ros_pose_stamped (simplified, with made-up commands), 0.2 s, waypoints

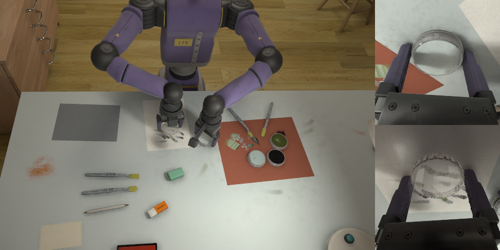R 370 -81 16, 0 0 -100, -14 99 0, 62. L 419 39 14, 0 0 -100, -71 -71 -1, 63. Camera 983 -156 958, -54 12 -83, 8 99 9
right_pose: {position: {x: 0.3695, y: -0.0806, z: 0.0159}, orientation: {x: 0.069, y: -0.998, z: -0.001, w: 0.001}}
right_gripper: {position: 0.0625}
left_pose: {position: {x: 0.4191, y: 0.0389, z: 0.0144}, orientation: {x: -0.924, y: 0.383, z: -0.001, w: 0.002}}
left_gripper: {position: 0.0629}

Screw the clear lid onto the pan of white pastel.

right_pose: {position: {x: 0.3692, y: -0.0809, z: 0.0188}, orientation: {x: 0.069, y: -0.998, z: -0.001, w: 0.000}}
right_gripper: {position: 0.0526}
left_pose: {position: {x: 0.4192, y: 0.0388, z: 0.0152}, orientation: {x: -0.924, y: 0.384, z: -0.002, w: 0.003}}
left_gripper: {position: 0.0680}
